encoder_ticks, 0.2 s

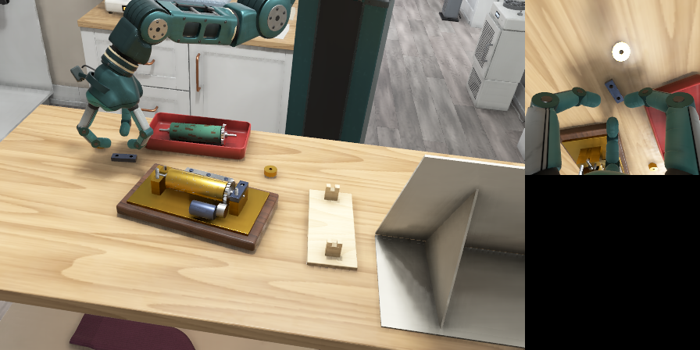R joints 26 28 76 -8 -65 -169, 543 -241 42, 0 0 -100, -80 60 0, 38, tips 0 -27 137, 23 13 136, -23 13 136. Torso joints 732. Base. Camera 1190 301 576, -75 -29 -59, -40 92 6
2344,2364,2913,1962,1312,129,38,0,-27,137,23,13,136,-23,13,136,732,0,0,2048

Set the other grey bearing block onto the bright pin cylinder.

2343,2362,2899,1956,1328,139,38,0,-27,137,23,14,136,-23,14,137,732,0,0,2048
